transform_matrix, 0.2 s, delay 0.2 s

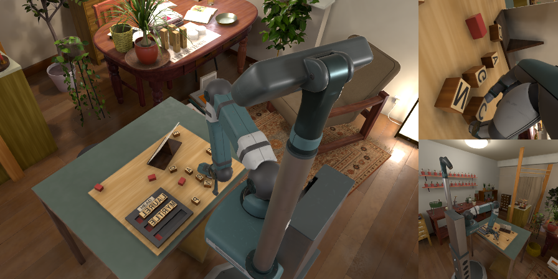R 423 -173 35, 10 -51 -86, 98 18 0, 20, tips 15 22 124, 15 71 125, 6 43 74. Base. Camera -179 559 1247, 45 -53 -72, -75 -66 3
matrix: -0.155 0.983 0.097 0.423 0.843 0.183 -0.505 -0.173 -0.515 0.003 -0.857 0.035; gripper: 0.020; thumb: 0.015 0.022 0.124; index: 0.015 0.071 0.125; middle: 0.006 0.043 0.074
base: 0.000 0.000 0.000

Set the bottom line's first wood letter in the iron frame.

matrix: -0.118 0.991 0.068 0.423 0.875 0.136 -0.465 -0.173 -0.470 0.005 -0.883 0.034; gripper: 0.004; thumb: 0.015 0.027 0.123; index: 0.015 0.064 0.124; middle: 0.006 0.044 0.070
